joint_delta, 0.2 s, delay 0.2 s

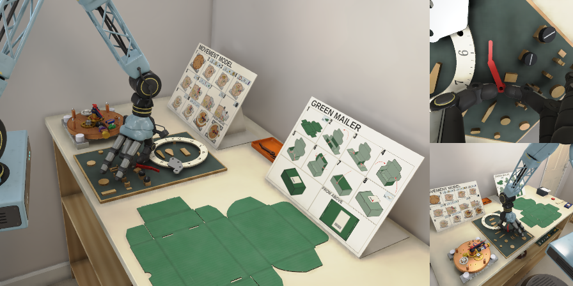R joints -52 36 -25 122 26 37 148, 479 263 20, -15 -7 -99, -75 -65 16, 10, tips 0 -18 158, 30 117 163, 0 15 160, -30 118 163. Torso joints 524. Base. Camera 290 -1028 804, 29 83 -47, 95 -31 5

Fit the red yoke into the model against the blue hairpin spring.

R514511502471494560497490t500507497i500494504m500491495r500495503 B500500500
